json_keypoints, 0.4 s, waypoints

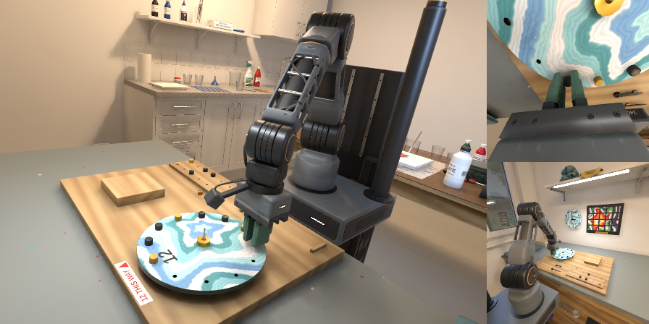R 474 172 64, 0 0 -100, -1 -100 0, 14. Base. Camera 858 517 393, -64 -69 -33, -75 65 12
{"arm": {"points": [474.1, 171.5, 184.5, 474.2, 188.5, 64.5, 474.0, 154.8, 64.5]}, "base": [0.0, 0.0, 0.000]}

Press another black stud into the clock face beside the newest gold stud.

{"arm": {"points": [477.7, 169.8, 176.6, 478.0, 180.0, 56.6, 477.8, 160.0, 56.6]}}
